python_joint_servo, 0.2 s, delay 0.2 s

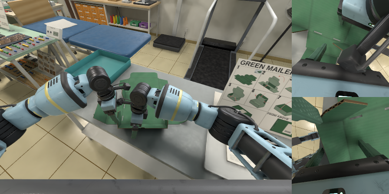R joints 82 7 -76 81 70 -87 -19, 445 56 24, -13 18 -98, 99 -1 -13, 110. L joints 83 34 -67 102 72 -93 -21, 483 140 85, 0 -12 -99, -99 -14 2, 85. Torso joints 444. Base. Head 0 49. Camera 167 0 555, 66 0 -75, 0 -100 0
right.servo_j([1.434, 0.116, -1.334, 1.420, 1.217, -1.517, -0.329])
right.gripper.move(0.110)
left.servo_j([1.457, 0.601, -1.175, 1.772, 1.249, -1.632, -0.365])
left.gripper.move(0.085)
torso.move(0.444)
base.move(0.000, 0.000, 0.000)
head.move(0.002, 0.852)

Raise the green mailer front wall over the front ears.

right.servo_j([1.421, 0.104, -1.332, 1.368, 1.251, -1.525, -0.359])
left.servo_j([1.544, 0.471, -1.236, 1.548, 1.198, -1.668, -0.570])
left.gripper.move(0.084)
torso.move(0.443)
head.move(-0.001, 0.851)
